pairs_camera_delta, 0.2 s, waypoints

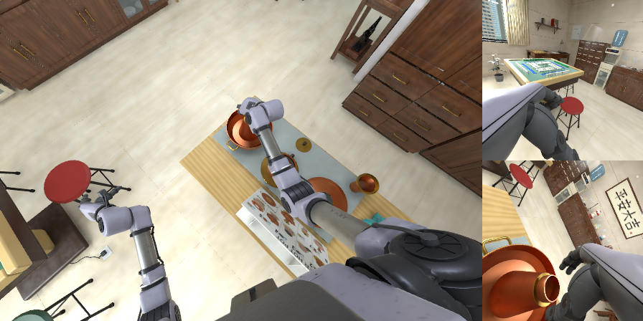R 42 -215 858, 17 -3 99, -89 -43 14, 68, tips 15 5 125, 24 88 126, 5 88 125, -11 40 66, -27 38 60. L -530 127 694, -26 -38 89, 94 -32 13, 96, tips 15 12 123, 26 -105 124, 5 -106 125, -16 -106 122, -40 -102 103. Base. Camera 954, 0 -31 -95

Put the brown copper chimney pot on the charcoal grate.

R: position x=+0 y=+4 z=+13 rotation rx=+0.0 ry=+0.2 rz=+0.5 grip=-1 thumb thumb_x=+0 thumb_y=+1 thumb_z=+0 index index_x=+0 index_y=-1 index_z=+0 middle middle_x=+0 middle_y=-2 middle_z=+0 ring ring_x=+0 ring_y=+0 ring_z=+0 little little_x=+0 little_y=+0 little_z=+0 | L: position x=+0 y=+0 z=+0 | base forward=+0 left=+0 turn_left=+0.0
